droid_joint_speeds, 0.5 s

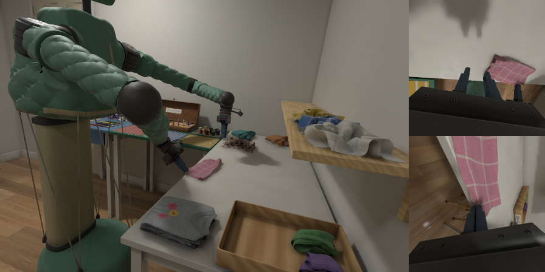R joints 75 15 -124 120 -165 100 41, 569 42 790, 77 -13 -63, 62 -11 78, 2. L joints 56 64 -70 115 -102 74 48, 676 326 911, 7 -21 -98, -1 -98 21, 31. Torso joints 752. Base. Camera 931 -849 1213, -29 92 -25, 94 32 8

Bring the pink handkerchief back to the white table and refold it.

[0.04, 0.01, 0.02, 0.04, 0.06, -0.01, 0.00, 1.00, 0.00, 0.00, 0.00, 0.00, 0.00, 0.00, 0.00, 0.72, -0.002, 0.000, 0.000, 0.000]
